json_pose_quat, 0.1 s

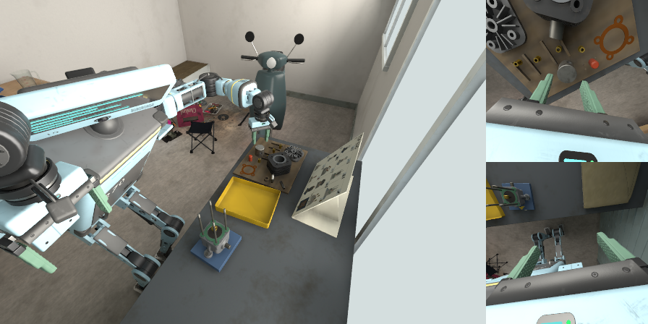R 336 -272 1125, 0 0 -100, 0 -100 0, 110. L 477 476 842, 0 0 -100, -79 -61 0, 53. Base. Camera 677 -371 1484, -24 70 -67, 95 33 0
{"right": {"position": [0.336, -0.272, 1.125], "rotation": [0.000, -1.000, 0.000, 0.000], "gripper": 0.110}, "left": {"position": [0.477, 0.476, 0.842], "rotation": [0.001, 0.897, -0.441, 0.001], "gripper": 0.053}, "base": [0.000, 0.000, 0.000]}

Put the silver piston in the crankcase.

{"left": {"position": [0.477, 0.476, 0.823], "rotation": [0.001, 0.898, -0.441, 0.001]}}
